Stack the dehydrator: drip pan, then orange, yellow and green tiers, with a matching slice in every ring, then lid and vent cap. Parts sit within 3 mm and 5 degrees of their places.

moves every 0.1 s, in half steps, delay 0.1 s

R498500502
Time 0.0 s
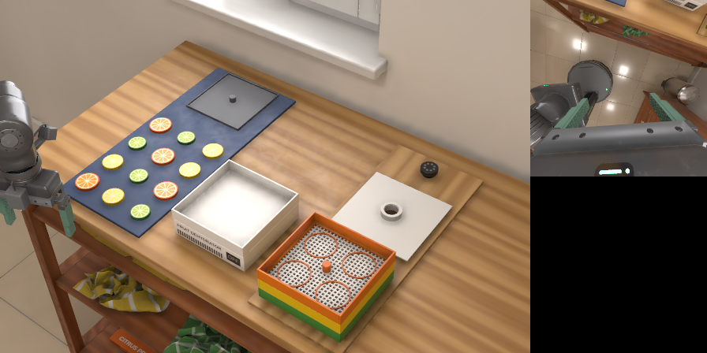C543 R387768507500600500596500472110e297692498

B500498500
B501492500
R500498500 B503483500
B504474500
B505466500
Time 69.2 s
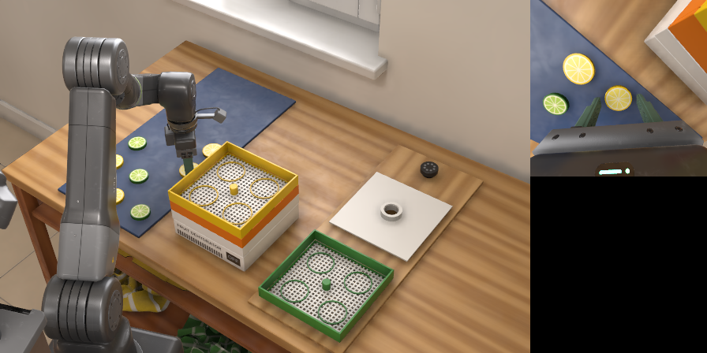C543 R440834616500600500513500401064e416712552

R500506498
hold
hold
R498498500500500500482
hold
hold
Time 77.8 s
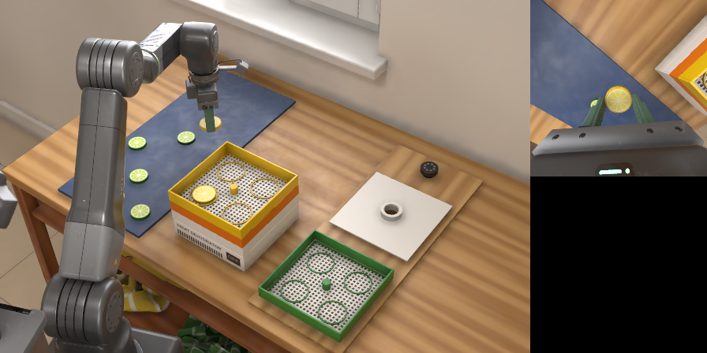C543 R454802629500600500513500401048e421710549

R521432437
R528468412
R532490400
R533496396
R533500396
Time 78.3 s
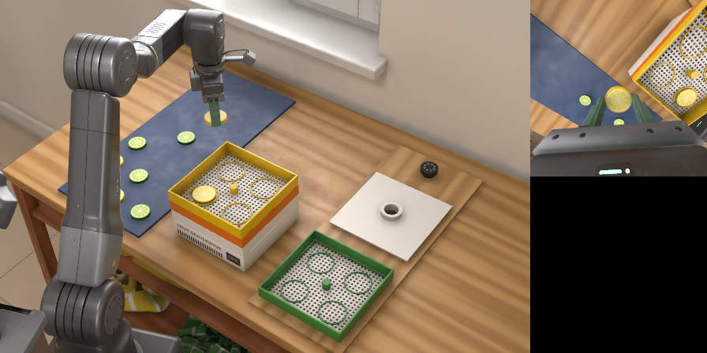C543 R461793609500600500513500401048e422697531

R532508400
R526538422
R516568448
R507572475
R502556490500498498500
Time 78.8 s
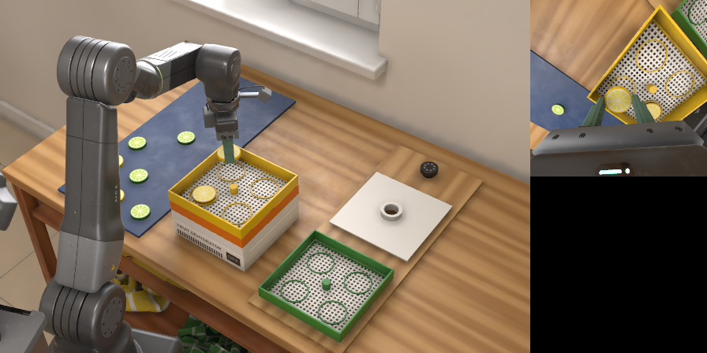C543 R468803588500600500513500401048e425694524

R500534498
R498516500500500500500
hold
hold
hold
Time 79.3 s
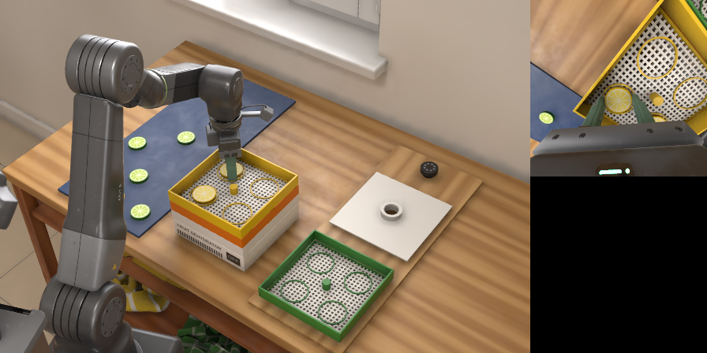C543 R468810588500600500514500401048e426696527

R498500498500500500515
hold
hold
hold
R500486498
R500468498
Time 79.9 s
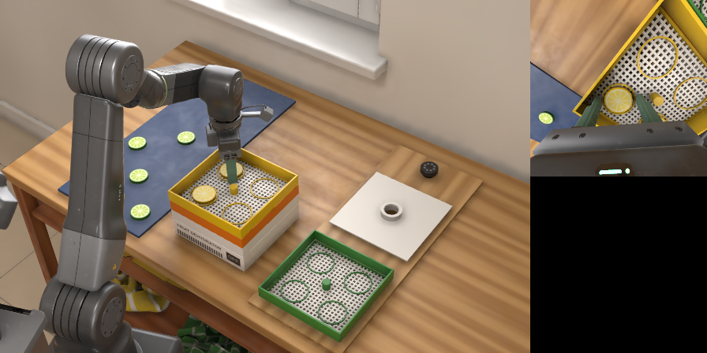C543 R468809588500600500514500401063e426695526

R490446500
R471426500
R444432503
R415464506
R396490508
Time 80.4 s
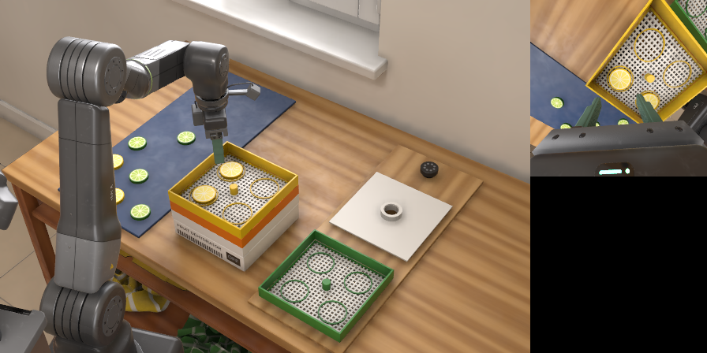C543 R453795590500600500514500401063e418690518

R392498509
R394500508
R394504508
R399518506
R407542506
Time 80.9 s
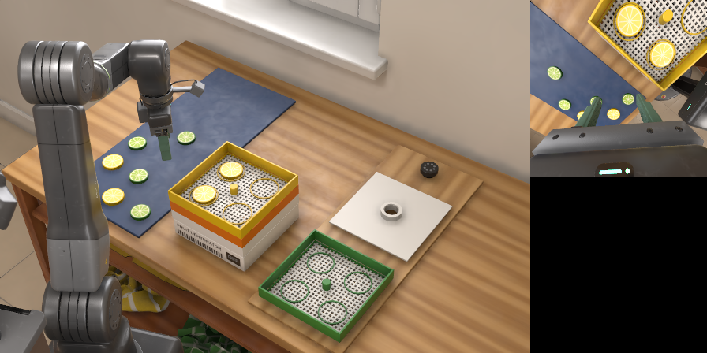C543 R427797592501600500514500401063e408689516

R415560506
R419568506
R421568507
R422570505
R430572504
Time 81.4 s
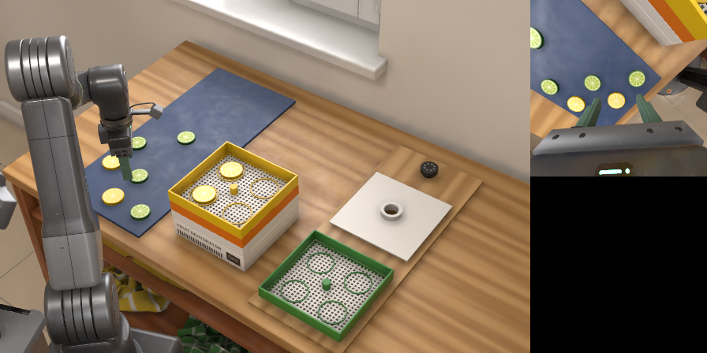C543 R405815594501600500514500401063e399694526

R446576504
R467568502
R486548499
R498526498
R503510496
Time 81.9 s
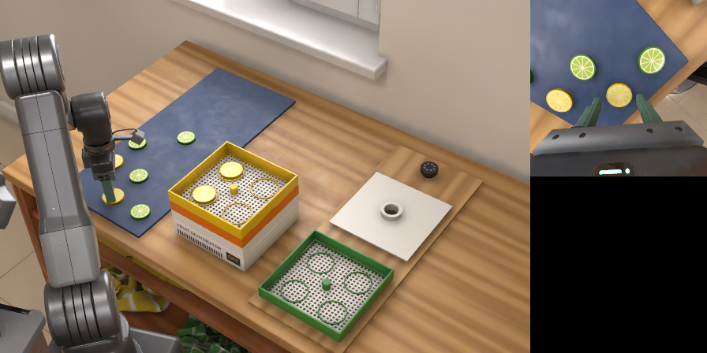C543 R396831595500600500514500401063e393700537

hold
hold
hold
R501506496
R501512496
R501514496
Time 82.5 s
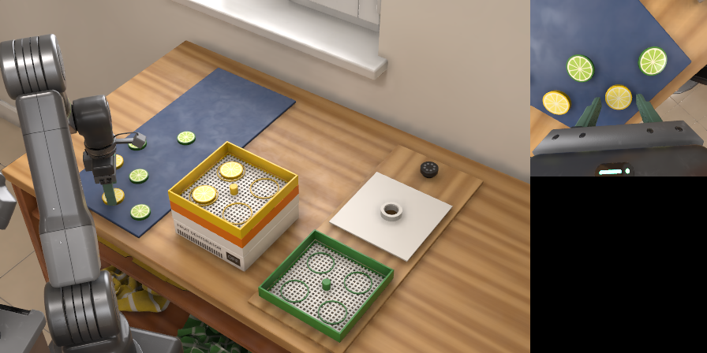C543 R396833595500600500514500401063e393701538

R503510496
R502506498
hold
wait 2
R500498498500500500483
hold
